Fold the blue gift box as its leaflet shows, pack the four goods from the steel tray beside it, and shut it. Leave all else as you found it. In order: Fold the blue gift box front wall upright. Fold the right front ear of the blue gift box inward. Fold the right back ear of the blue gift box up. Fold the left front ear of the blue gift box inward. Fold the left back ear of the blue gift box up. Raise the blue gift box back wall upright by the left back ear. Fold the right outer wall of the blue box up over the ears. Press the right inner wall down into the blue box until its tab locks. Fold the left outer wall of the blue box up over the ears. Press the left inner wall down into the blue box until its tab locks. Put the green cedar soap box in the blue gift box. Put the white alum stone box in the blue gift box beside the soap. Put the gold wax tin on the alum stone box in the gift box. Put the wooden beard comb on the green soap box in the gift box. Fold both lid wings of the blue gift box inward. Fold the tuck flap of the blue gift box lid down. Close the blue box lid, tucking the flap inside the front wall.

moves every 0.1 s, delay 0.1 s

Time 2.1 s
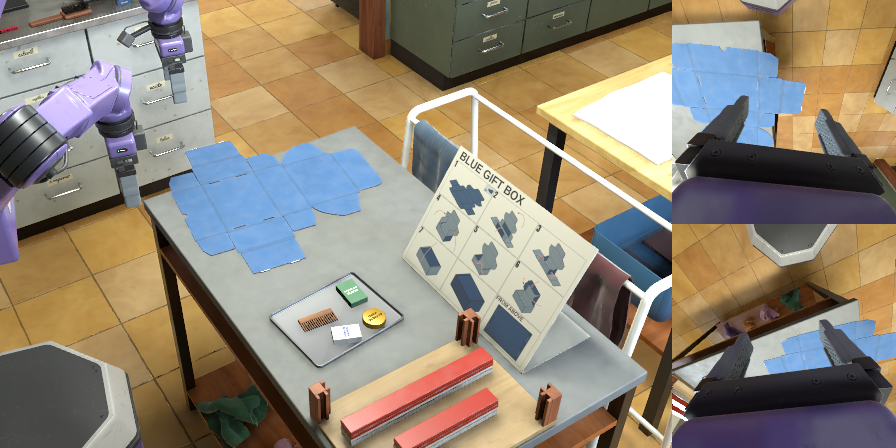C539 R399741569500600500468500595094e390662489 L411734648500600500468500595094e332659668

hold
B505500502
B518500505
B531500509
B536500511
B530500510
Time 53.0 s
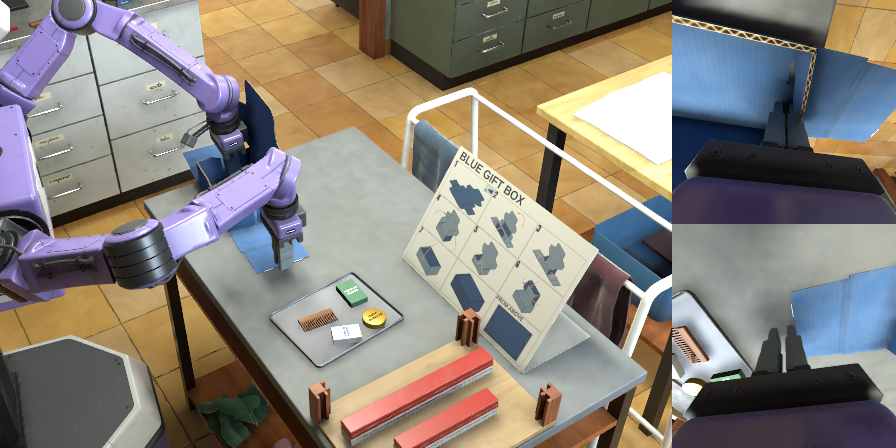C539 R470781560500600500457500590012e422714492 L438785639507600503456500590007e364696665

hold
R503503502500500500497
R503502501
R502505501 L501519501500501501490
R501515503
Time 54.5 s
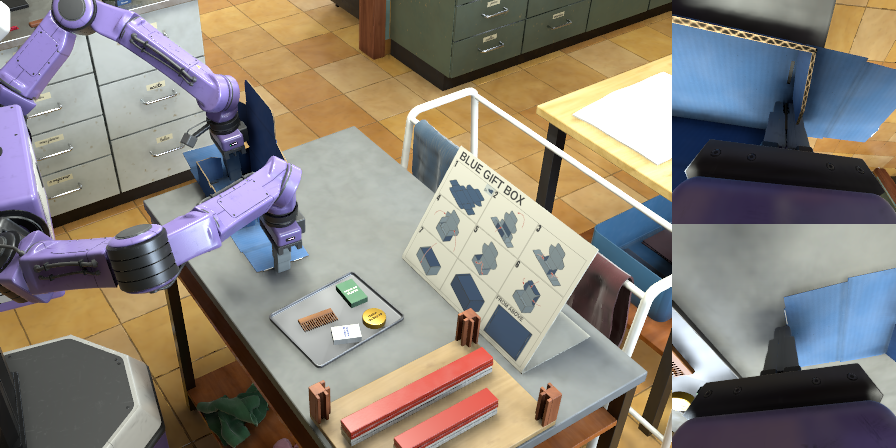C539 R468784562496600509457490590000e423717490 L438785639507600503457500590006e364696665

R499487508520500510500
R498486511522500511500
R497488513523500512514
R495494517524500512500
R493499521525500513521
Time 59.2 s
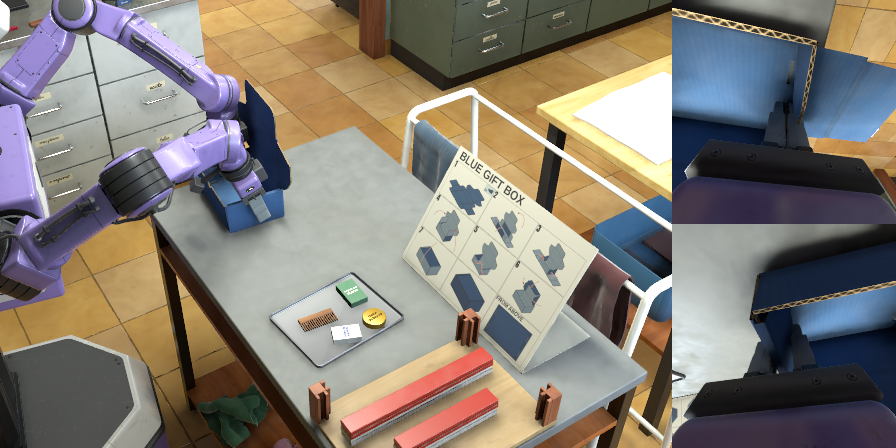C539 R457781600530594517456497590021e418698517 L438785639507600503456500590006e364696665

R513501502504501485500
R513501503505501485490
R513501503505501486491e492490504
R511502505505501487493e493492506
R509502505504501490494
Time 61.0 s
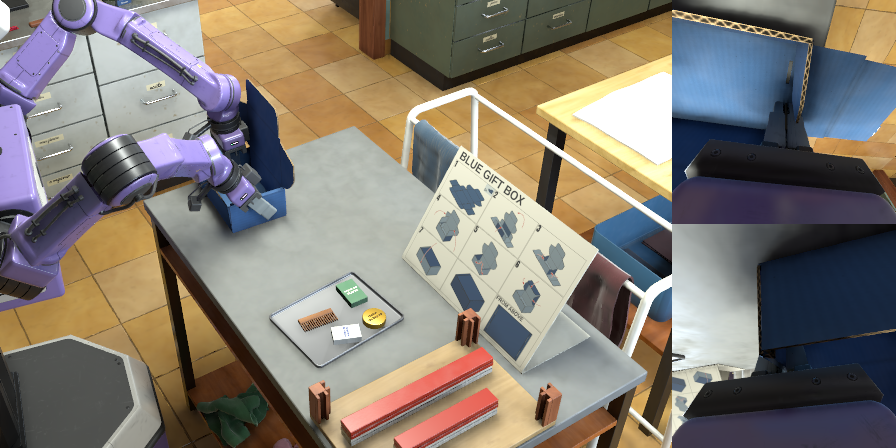C539 R461780601553581527455500589013e414693517 L438785640507600503456500590006e364696665

R505527502500503501505
hold
hold
hold
hold
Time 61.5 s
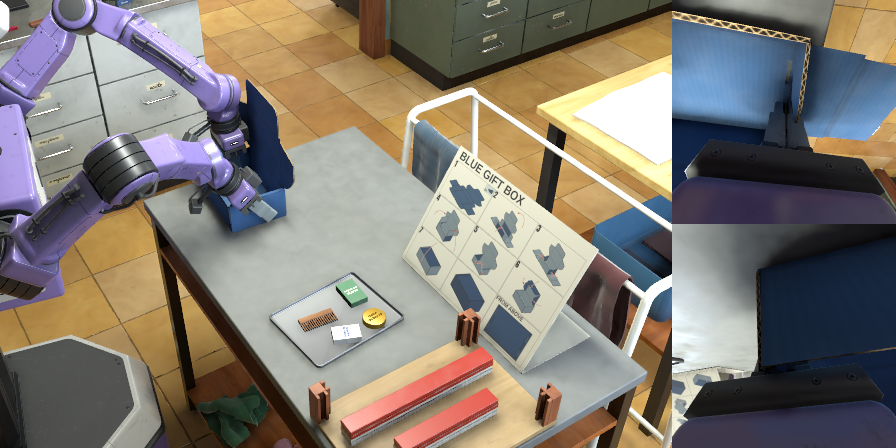C539 R461782601552581527455500589012e414693518 L438785640507600503456500590006e364696665

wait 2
R505519502499502500490 L504503500500501501528
R505517502 L503499500
L500480499499501502500e493495502
R505516502 L496457500498500504500e486488503
L492439502497500505500e480484503
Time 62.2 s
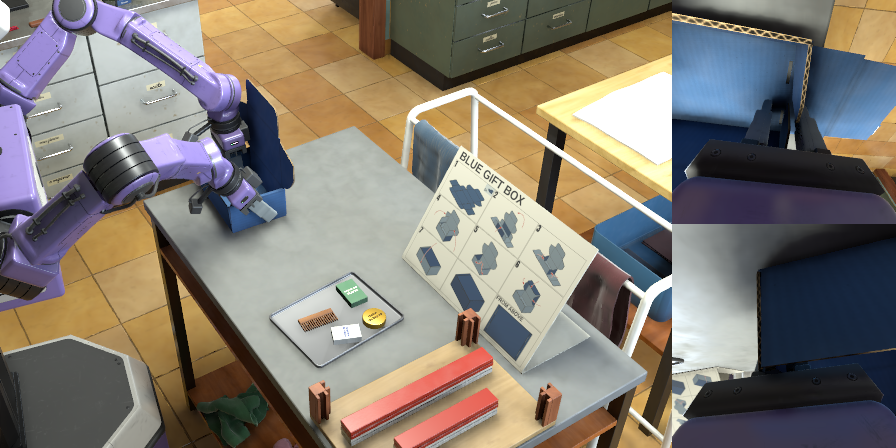C539 R461782601552581526455500589012e414693518 L438782639506600503457500590034e363695665

L487436507497500506497e477482504
R505516502500502500500 L480454523e470486514
L472477542499500503489e464492526
L466499557e460500536
L465513563500500502487e459506539
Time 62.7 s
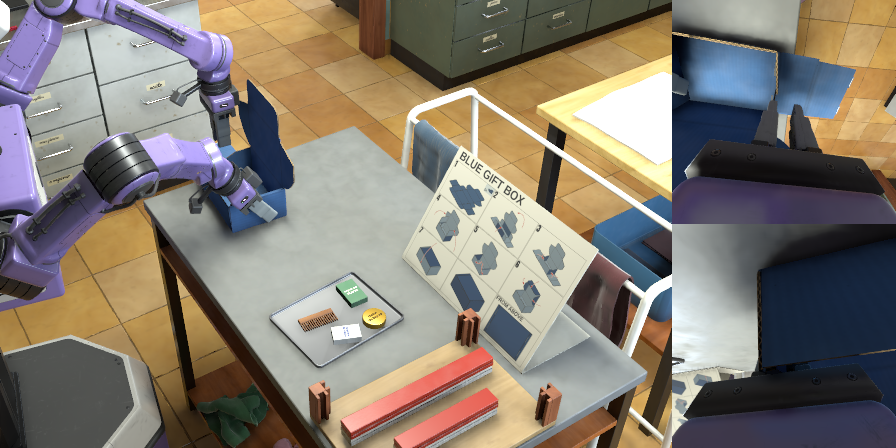C539 R461782601552581526456500590012e414693518 L430763646501600500457500590020e351690672

L465521564e460512539
L467528562500500501495
L473541552
L480551539
L489544523
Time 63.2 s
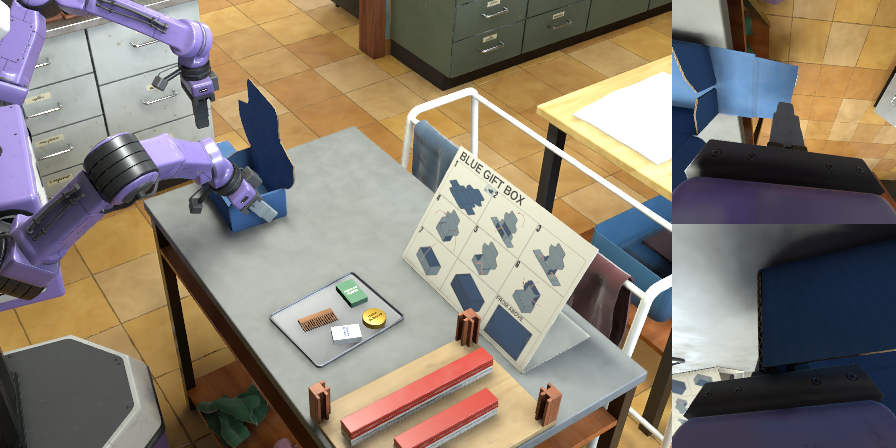C539 R461782601552581526456500590012e414693518 L417772669501600500457500590000e338695685

hold
L500513505
hold
hold
hold
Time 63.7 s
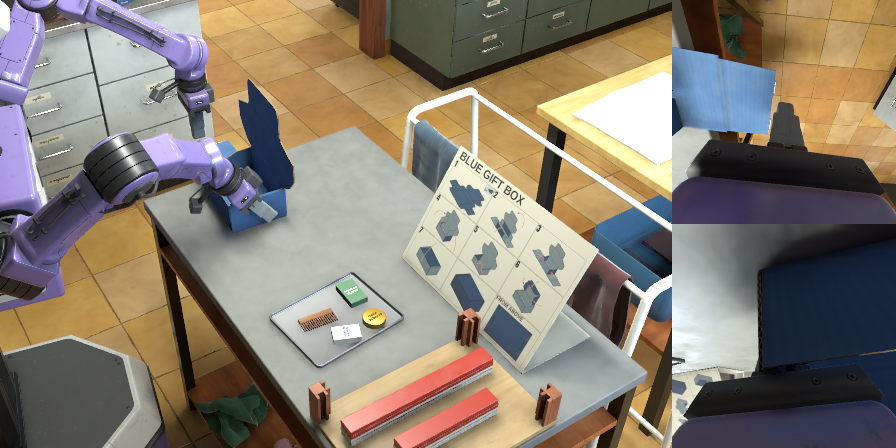C539 R461782601552581525456500590012e414693519 L415780673500600500457500590000e338697687

L504510500e504505503
L505518499500499501500
L506525499
L506526498
L507520496
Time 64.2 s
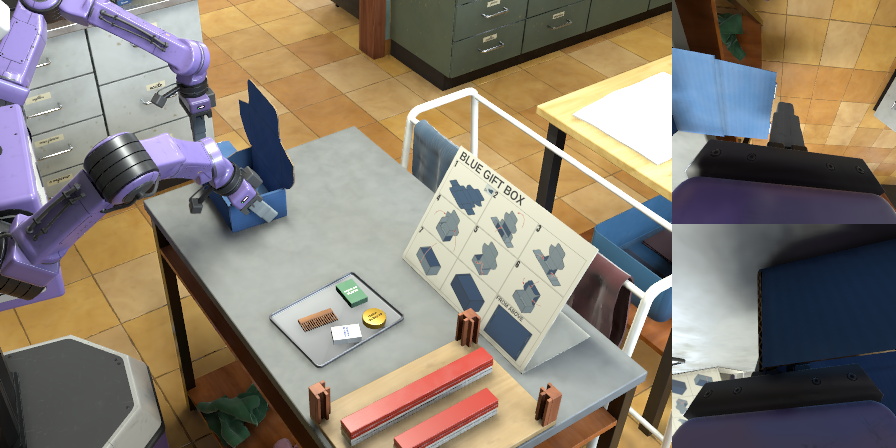C539 R461782600552581525456500590012e414693519 L415785673500600500456500590000e340699688

L507513494
L506507495
L504503497499500500500
L504499498497500499500
L504496498493500497500
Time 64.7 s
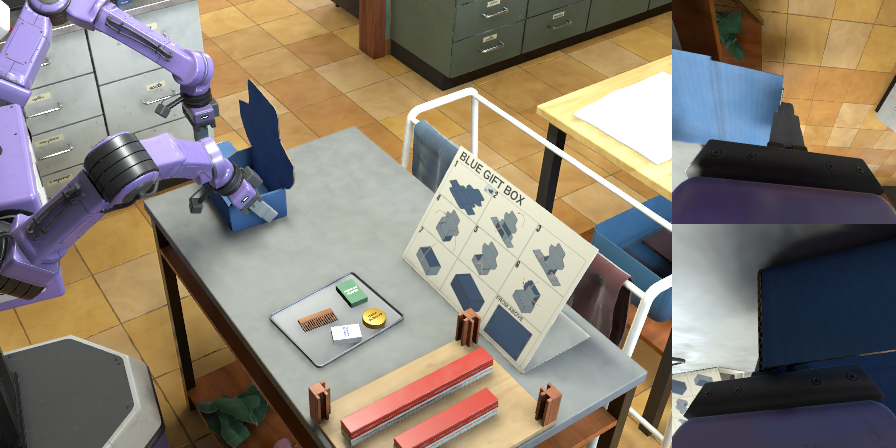C539 R461782600552582525456500590012e414693519 L417789671500600500456499590000e342700687

L504493497488500495500
L505490496484500492500
L505488494481500491500
L506486493480500490500e472524523
L507486491478500490500
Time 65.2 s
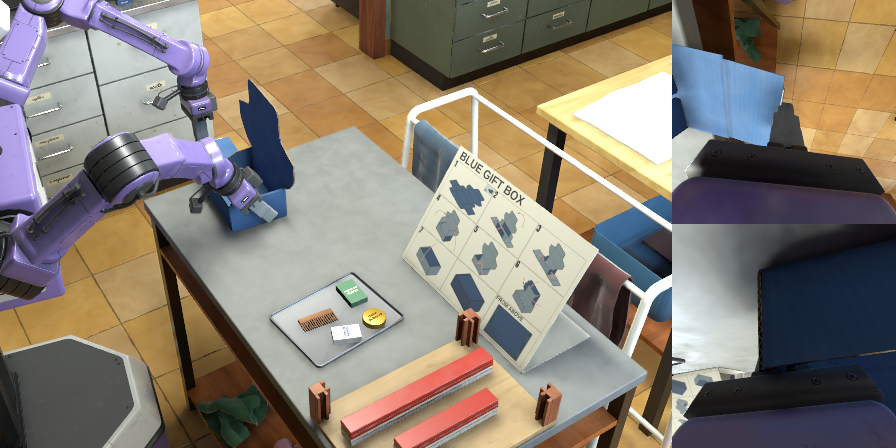C539 R461782600552582525456500590012e414693518 L417785670508598484457518588000e334705694

L508486489477500489514
L508489488476500489500
L509492486476500488528
L509492487476500488500
L508486489476500488518
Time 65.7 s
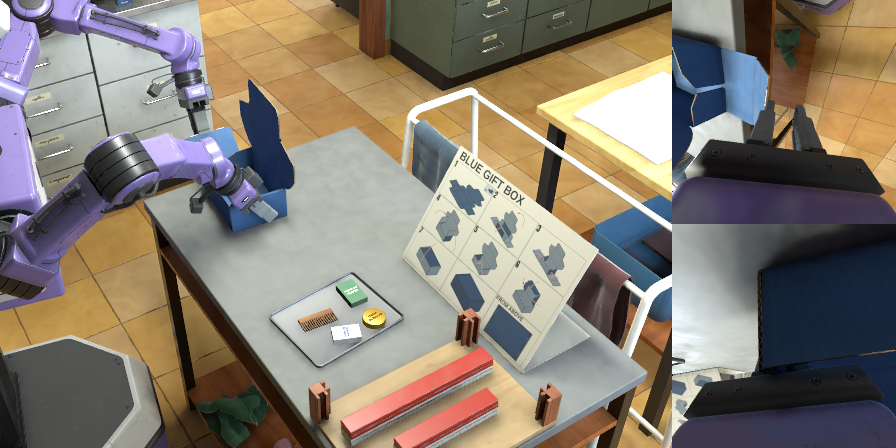C539 R461782600552582525456500590012e414693518 L419780666522587456462549578029e326716701

L509482487476500488500
L512481481476500489519
L516484475476500489500
L518487469476500489503
L522489462481500491500
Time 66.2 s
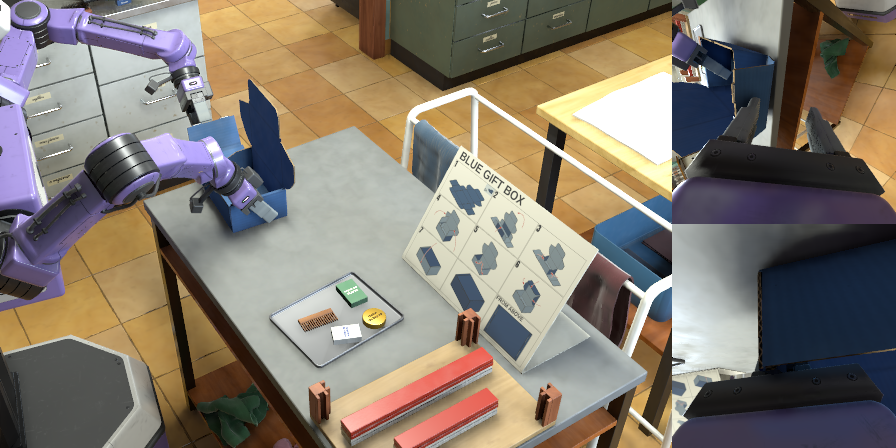C539 R461782600551582525456500590012e414693518 L423772659534564431472577558068e322724704

L525490456487500494497
L528487451496500498500
L527487451503500502492e534478488
L523495458510500506500
L518505468516500509495
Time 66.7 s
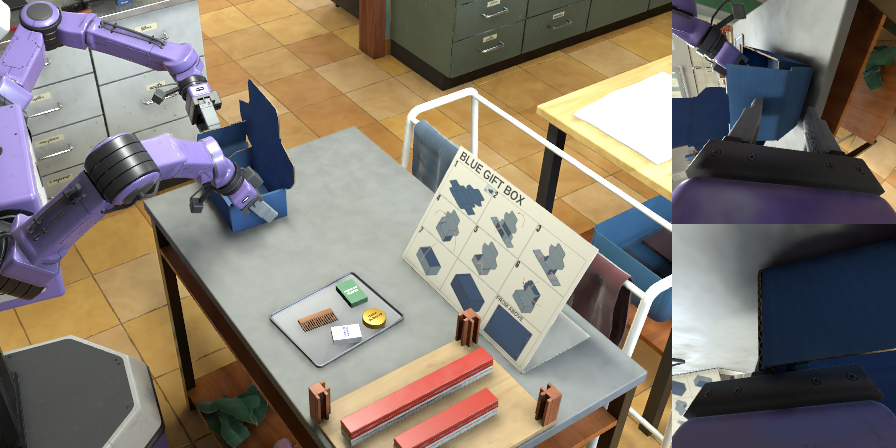C539 R461782600551582525456500590012e414693519 L431767642537554424476584548058e333719701

L513514480520500510500
L509519489522500511494
L506522494523500512500
L504524498524500512494
L503524500525500512500
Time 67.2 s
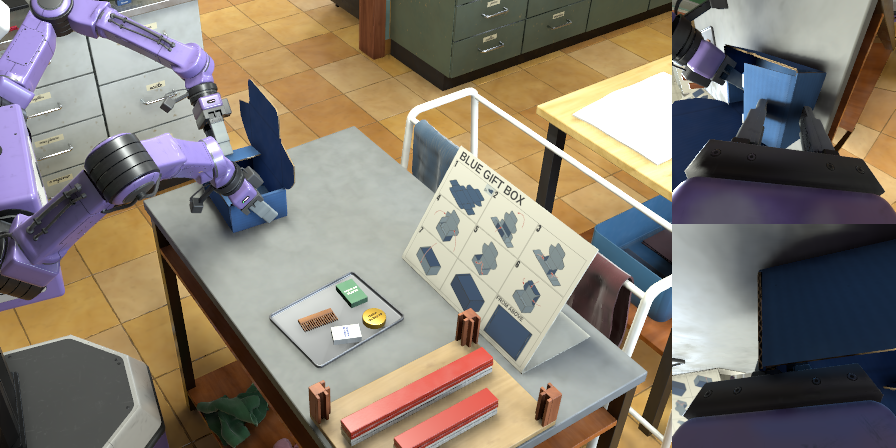C539 R461782600551582525456500590012e414693519 L435771634529576442466565568041e344705690

L502523501525500513496
L502522502525500513500
L502522502524500513500
L502520502524500512500e529482454
L502518503523500512500e527487456
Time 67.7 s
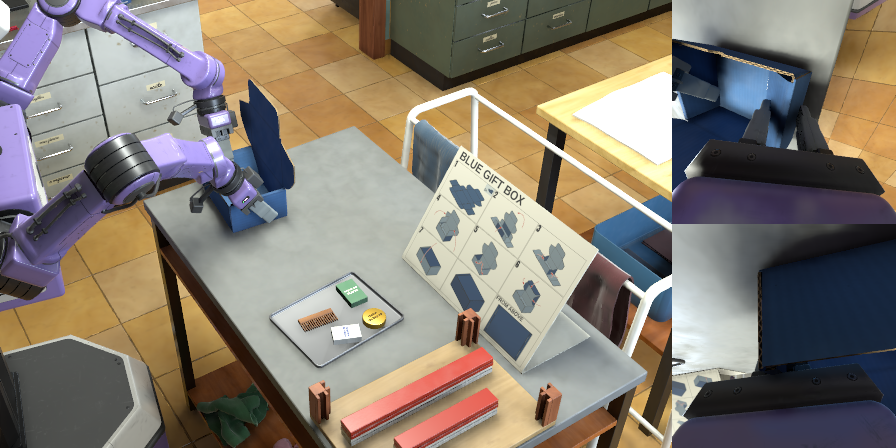C539 R461782600551582525456500590012e414693519 L435779634515594469458534584037e355694674

L502513502517500509500
L502508502511500505497
L502505502
L502503502502500501500
hold
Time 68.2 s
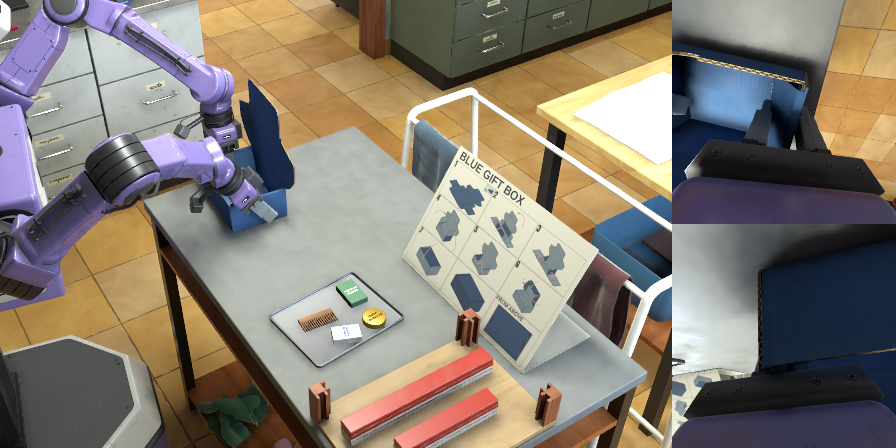C539 R461782600551582525456500590012e414693519 L435782634506599487456514589035e360692665

hold
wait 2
L506503504503500497500
L509503507507500494500
L512502510510500492500
L513502510512499491497
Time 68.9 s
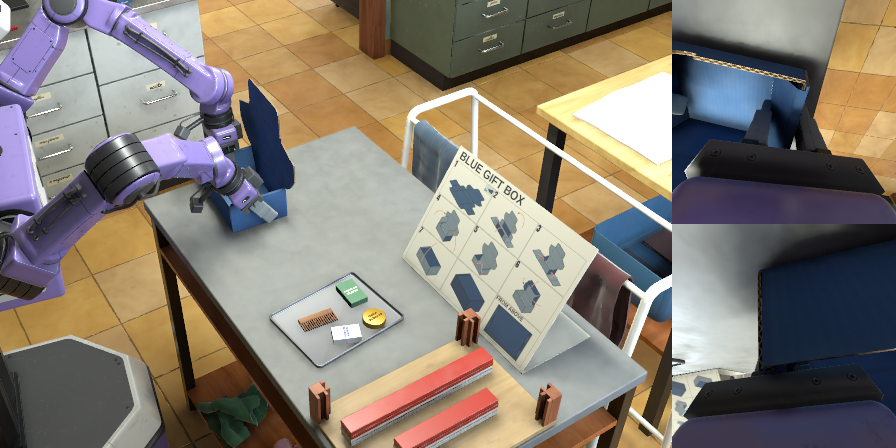C539 R461782600551582525456500590012e414693519 L436782635510599491457512589035e360690663

L512501510512499490500
L510501509512499489496
L508500508511499489500
L507500508511499489496
L507500508510499489500
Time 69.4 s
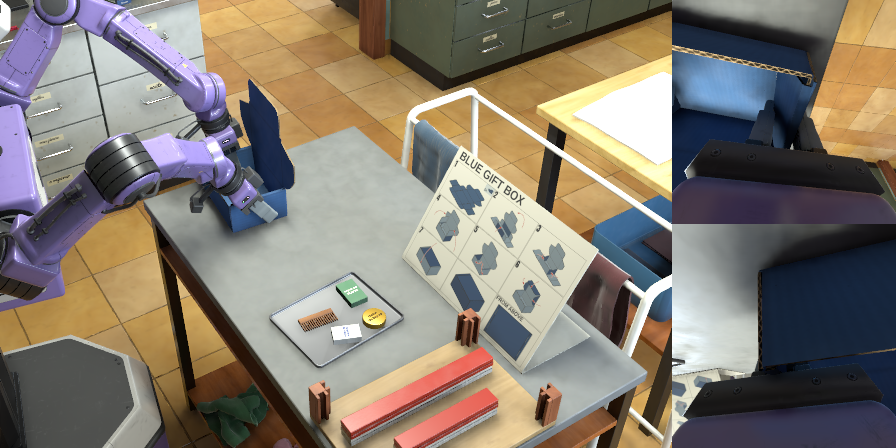C539 R461782600551582525456500590012e414693519 L439782637524597507457504590026e358685654

L508500509510499489492
L508500510509499488500
L508501510509499488492e494490469
L509500509509499488500
L509501509509499488494
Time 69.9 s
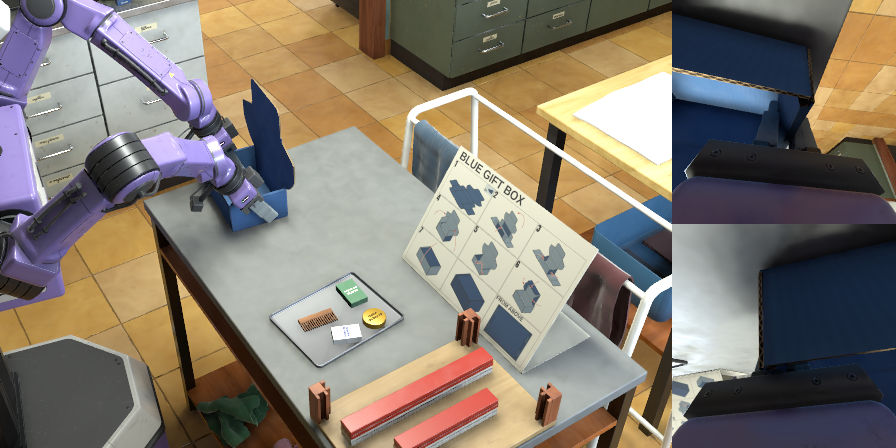C539 R461783600551583523458500591012e414693520 L441781639538591517457502590017e355681644

L510501508509499487500
L510501507508499487500e497497452
Le499499463
L506503505503499495493
L505503504501498498493
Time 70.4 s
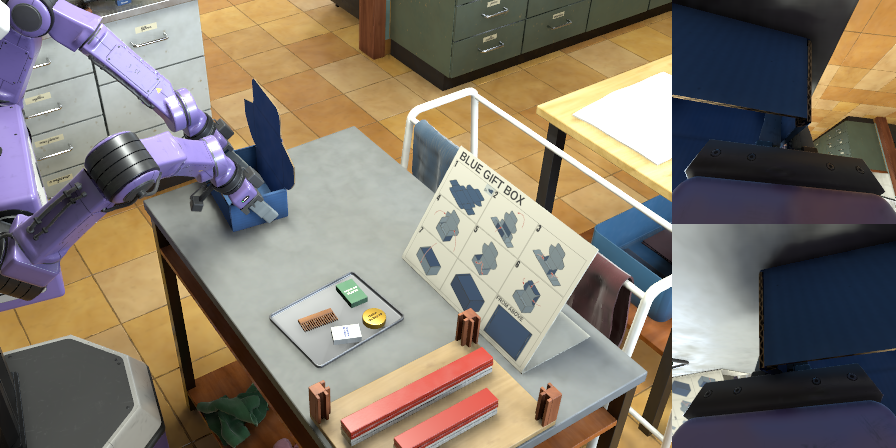C539 R461783600551583523459500591012e414693520 L443780641552582524457500590012e353679631

L505504504501498499494
L505504504501498499494
L505504504501498499494
hold
hold
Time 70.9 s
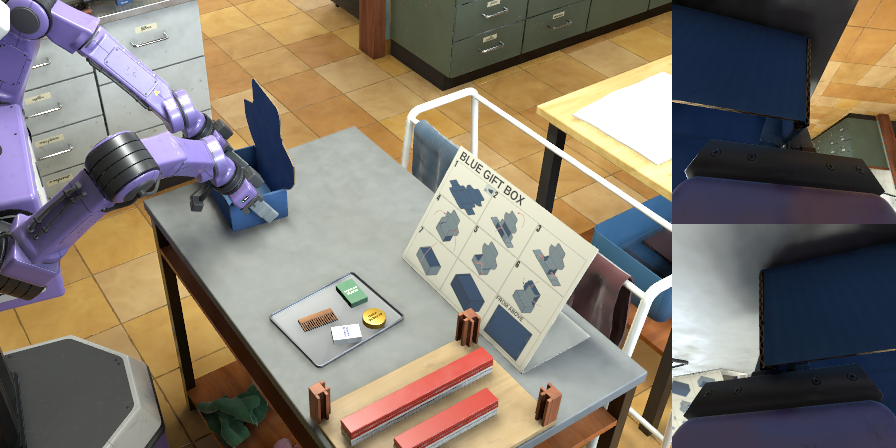C539 R461783600551583523458500591012e414693520 L443780641553581524458500591011e353679630

L505504503500497500500
hold
L504504503
hold
R502514503502498497505 L504505503500497501505
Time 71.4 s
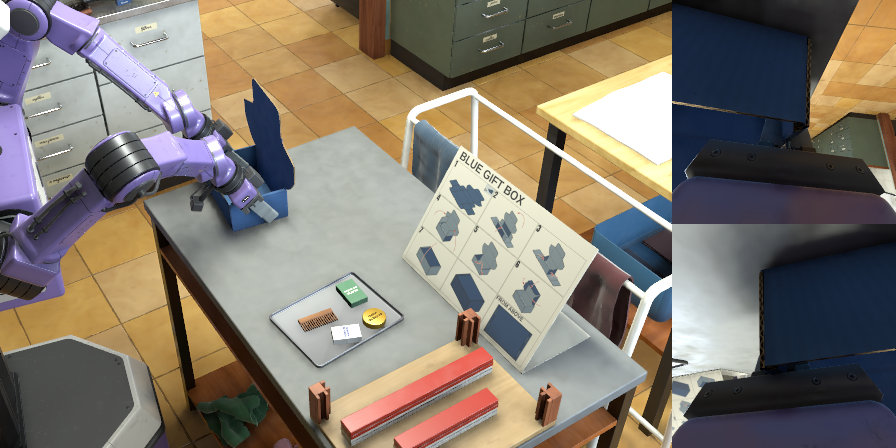C539 R461783601551583523458500591012e414693520 L443780641553581525458500591011e353679629

L504508503
L504513503e508505496
L504517503e510507494
L504521503e512508492
L504525503e514510489
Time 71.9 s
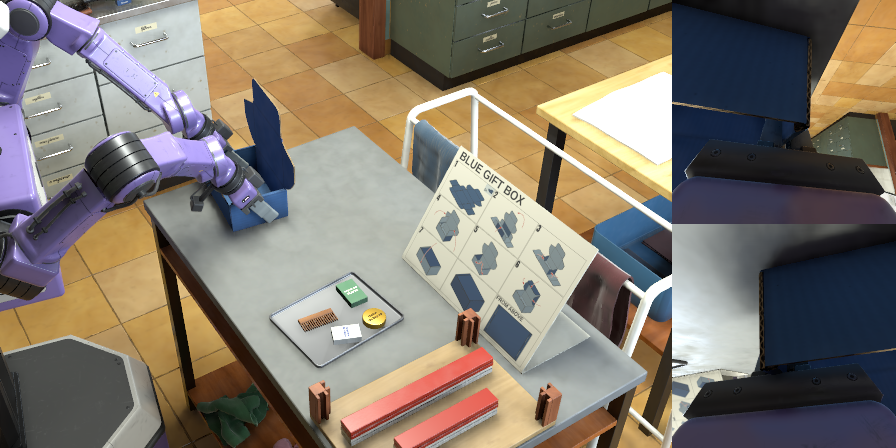C539 R461783601551583524458500591012e415693520 L443780641553581525457500590012e353679630

L504528503e515511486
L504528503500498501505e514511486
Le513510485
hold
hold
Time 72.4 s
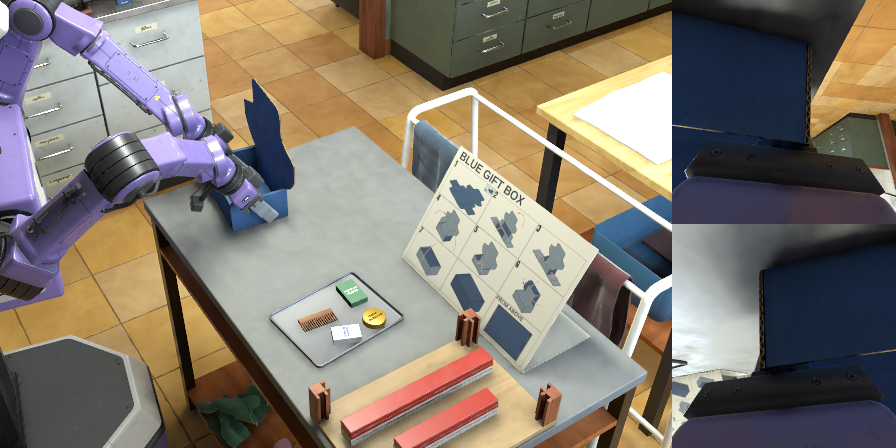C539 R461783601551583524458500591012e415693520 L443782641553581525458500591012e355680632

hold
hold
hold
L504520503500497500505
hold
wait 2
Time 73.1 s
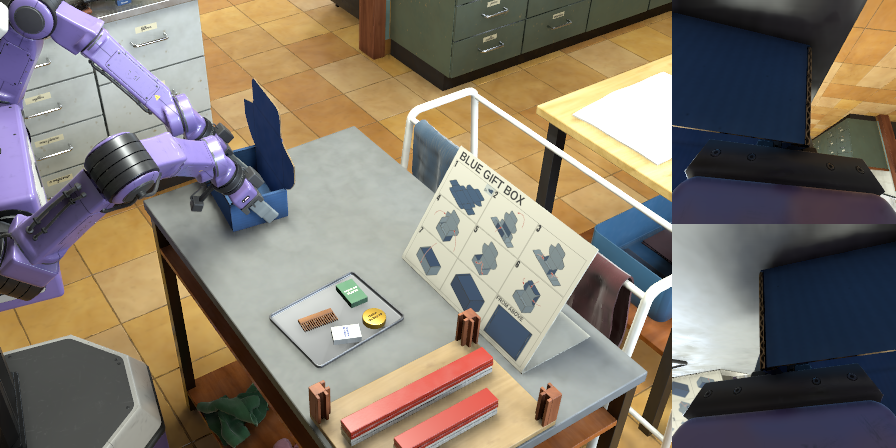C539 R461783601551583524458500591012e415693520 L443782641553581524458501591012e355680633

R503508502500499498500 L503511502500499500500
R503504501500500500526 L503504501500500500526
R503503501 L502502501
R503502501
hold
R503501501500500500500 L502500500500500500500
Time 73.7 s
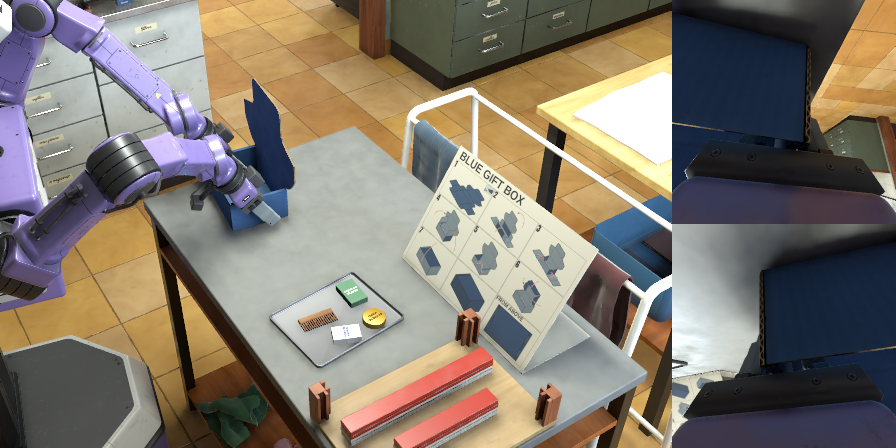C539 R461782601550583523458500591038e414693519 L443782641552582524458501591038e354679633

R500492500497501506500 L501491499497500507500
R497480499494501513500e505504493 L498480497494500514500
R494469499491501519500e506505493 L495470496491500520500
R491463499490500522500e506506497 L492464496489501523500
R490462498490499524500e505505504 L491462495488501524500
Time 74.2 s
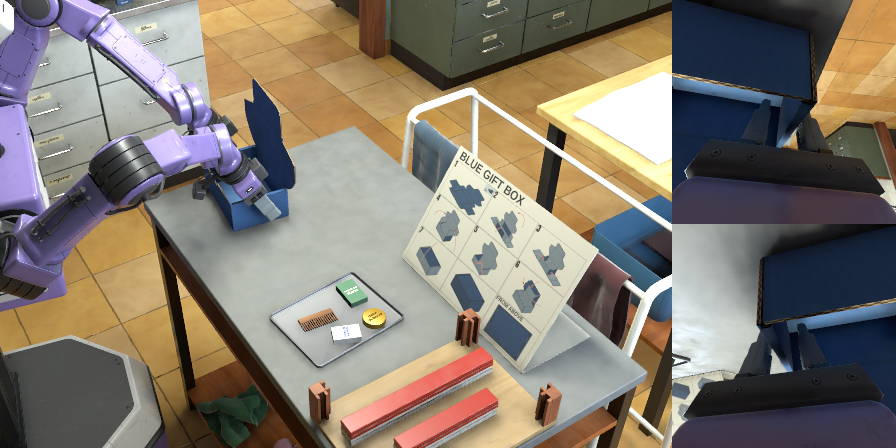C539 R461776600540590517460501591038e415694517 L443776641540589519457500590038e353681651

R489461498490499524500e503504511 L491461495488502525500
R489461497490500524500e502503517 L490461495488502525500
R489462494490502524503e501503519 L489461496489505524504
R495472479493512520500e499499506 L484466501492516520500
R501486462495524515500e497496489 L478473508495529515504
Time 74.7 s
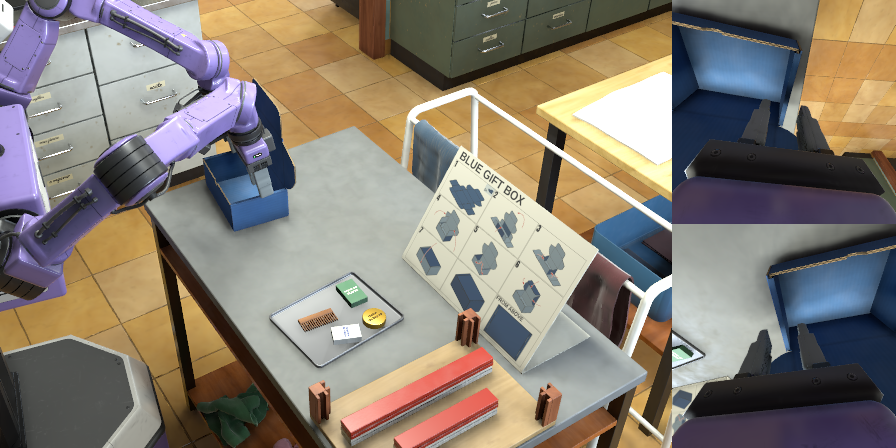C539 R457761599509599504461500592041e416695522 L439761639510599505460500592042e356686660

R509500446498536508500e494493471 L473481515498541509500
R514509437499542504503e492493462 L471486520499547505503
R522515435499544502500e493496462 L473490524500550502500
R529518436499544501500e495499467 L476491527500551501500
R538519440499543500500e499503476 L483491531500552501500
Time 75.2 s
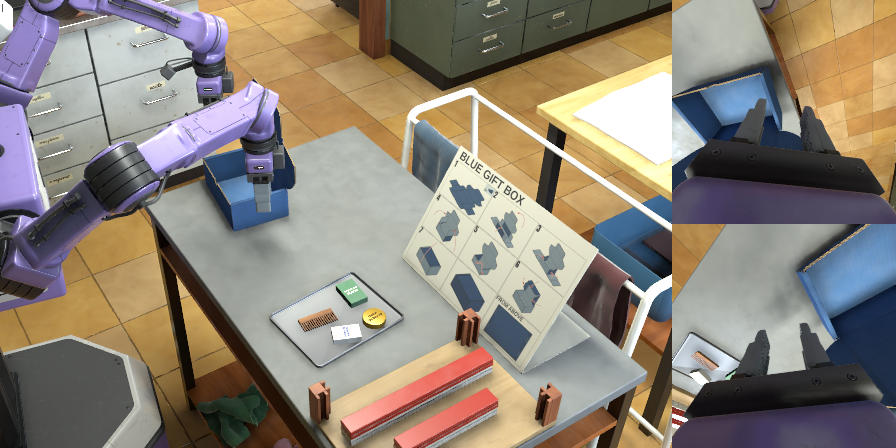C539 R462762578500600500508500600044e414693509 L429753646500600500515500599049e349690673

R545518444499541500500e503507484 L492490535500552500500
R551517449500538500500e508511493 L506490539500552500500
R555517453500536500500e513516500 L522491540500551500500
R558517456500535499500e517519506 L541493536499546500500
R559517457499534499500e520524511 L553496530499539500500
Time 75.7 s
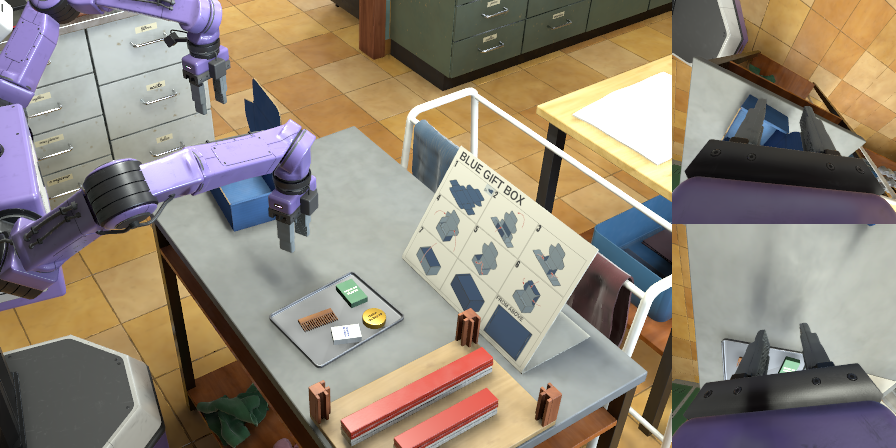C539 R480768557499600500558500582044e417698506 L430749660500600499575501566049e350699682

R560517458499534499500e523529515 L545498519499527500500
R557516460499532499500 L528500510
R542511471500523499500
R523506484500513499500
hold
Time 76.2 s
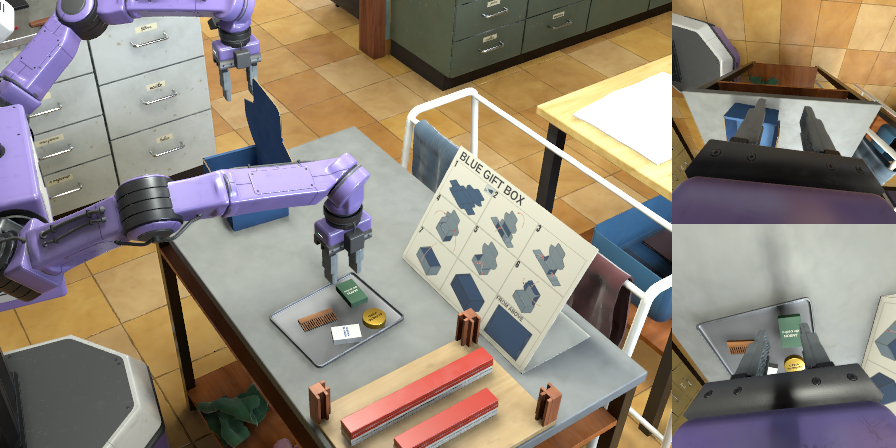C539 R501774542499600500586501551044e424708511 L443749666499600498591502541049e360704678

L500500500500500499500
hold
hold
hold
hold
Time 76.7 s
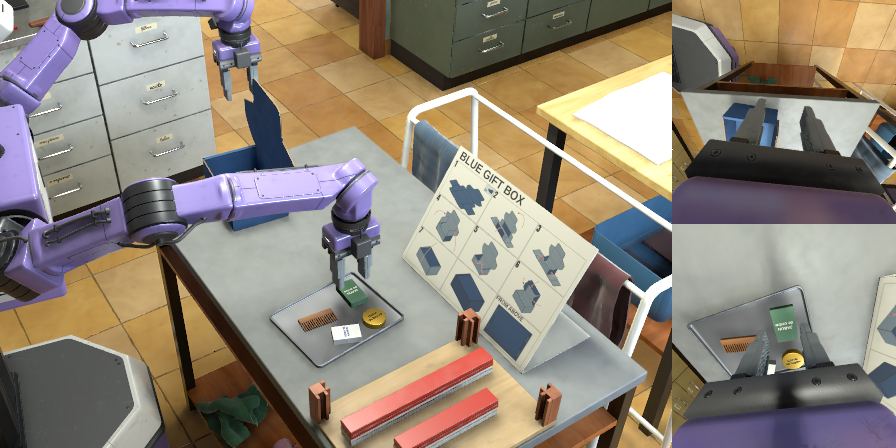C539 R502774541500600500587500549044e425708511 L443748666500600498591501541049e360704678

R500499500 L499500499
R498498500 L498499499
R498497499 L497498499
hold
hold
R499500500
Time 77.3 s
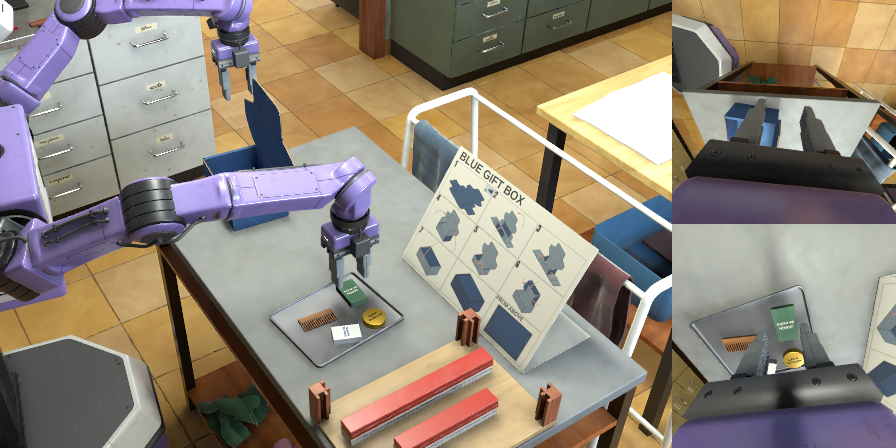C539 R502774541500600500587500549044e424708511 L442748666500600498591501541049e360703678

hold
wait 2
R501513499
R501525499
R501533499
R501530499
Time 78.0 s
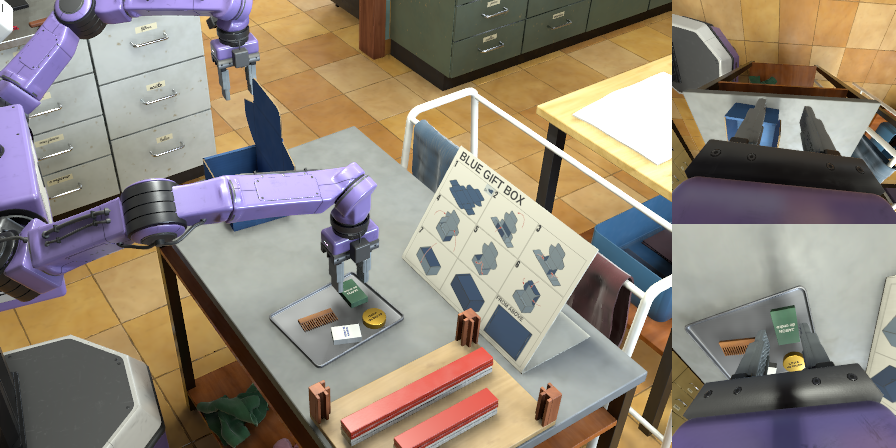C539 R502779541500600500587500549044e425709511 L442748666500600498591501541049e360703678

R500521500
hold
hold
hold
hold
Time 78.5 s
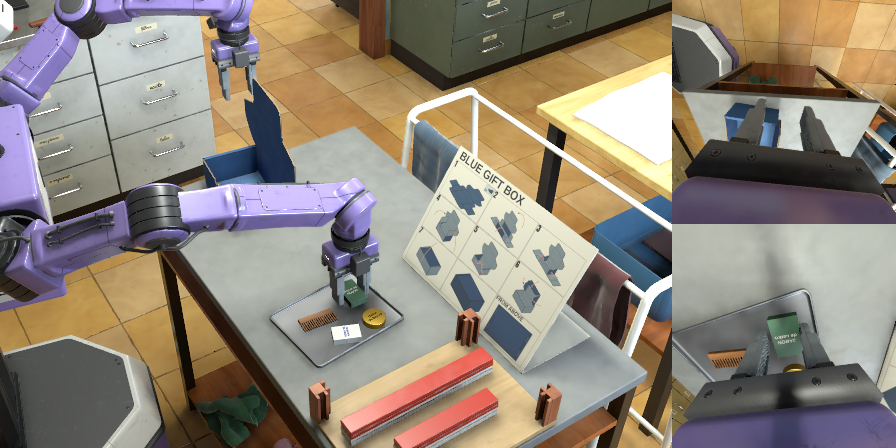C539 R502785541500600500587500549044e426711511 L442748666500600498591501541049e360703678

R500500500500499500497
hold
R500500500500500500497
hold
R500500500500500500497
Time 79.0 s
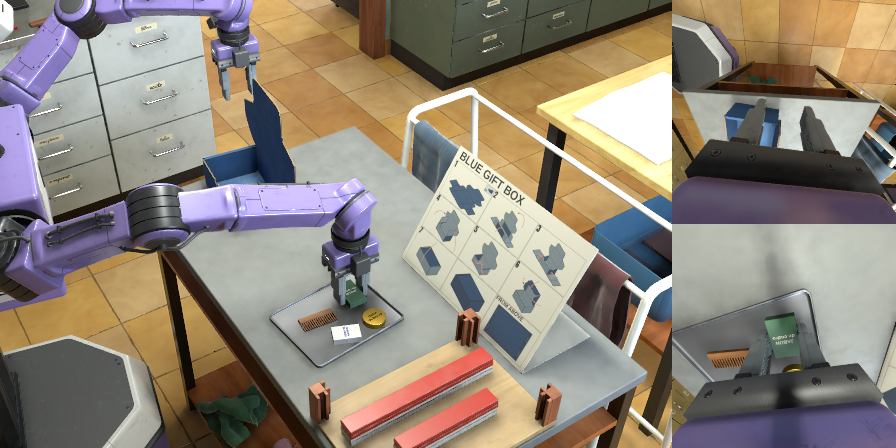C539 R502785541500600500587500550038e426711511 L442748666500600498591501541049e360703678

hold
R500499500500500500497
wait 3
R500500500
R500496500
R498478502500498500500
R493458505500496500500
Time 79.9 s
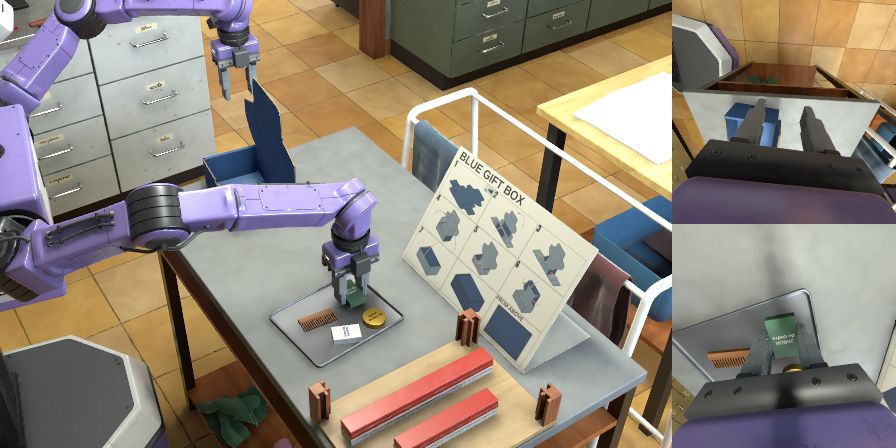C539 R502784541500600500587500550036e426710511 L442748666500600498591501541049e360703678

R479453515500488500500e485474492
R463459525500480500500e480469487 L499499500
R450471534500472500500e478469484
R443480539500468500500e477472486
R440484542500467500500e479476489
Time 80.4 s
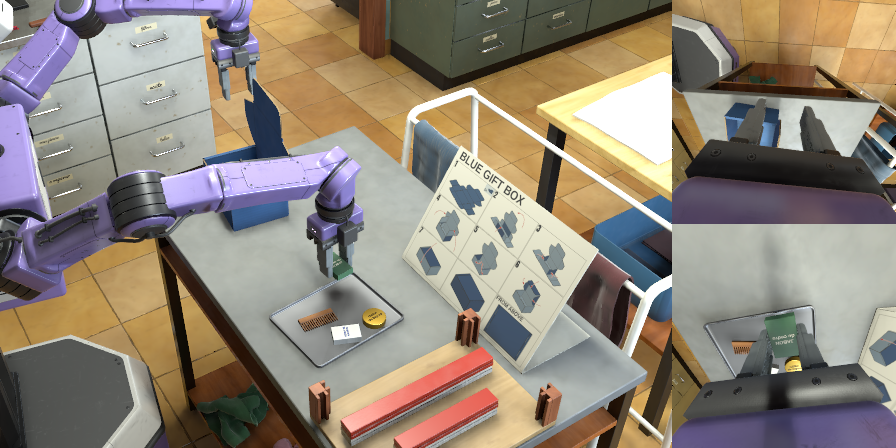C539 R491770549500600500574500567036e418699507 L442748665500600498591501541049e359703678

R439487544500466501500e482480493
R442488547500467501500e486484500
R445489551500467501500e491487507
R450490556500468500500e495491516
R455491560500469500500e498494524 L500500500
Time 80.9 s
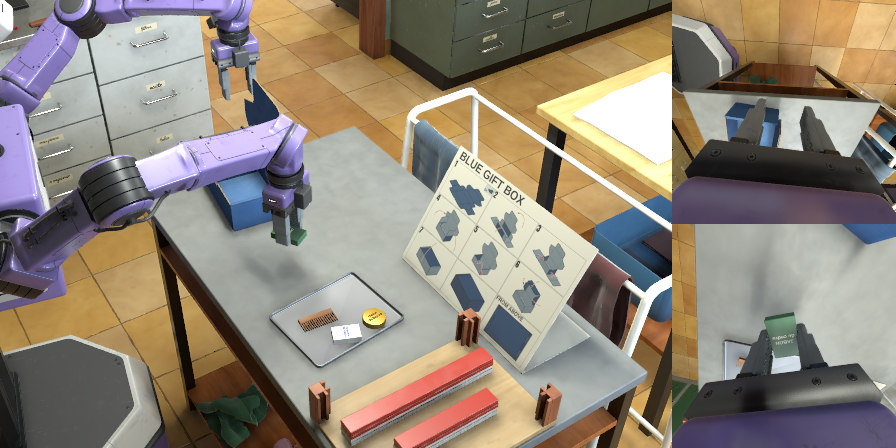C539 R469764567500600500538500593036e413693507 L442748665500600498591501541049e359703678

R460493564500470501500e502498533
R466494567500472501500e504501540
R470496569500474501500e505504547
R473496571500475500500e504507551
R475497571501475500500
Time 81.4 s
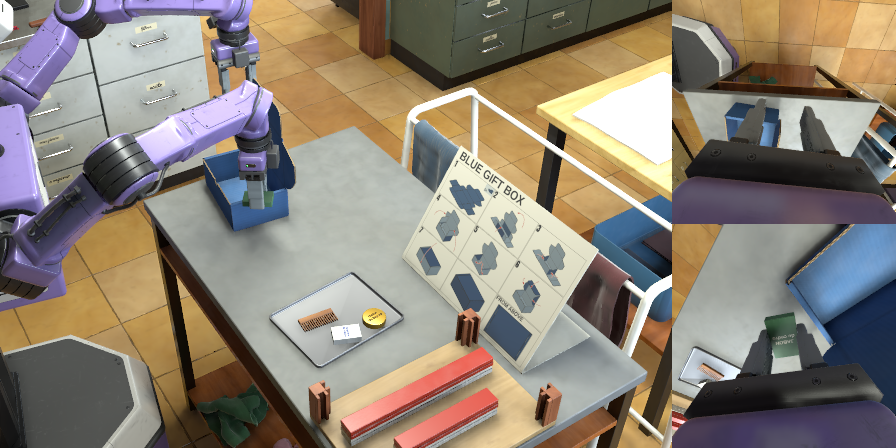C539 R455762592500600499500501600036e414693523 L442748665500600498591501541049e360703678

R477497572501476500500
R477497572501476501500
R478500570501477500500e496522559
R482517556501481500500e499525547
R488537539501486500500e504526533
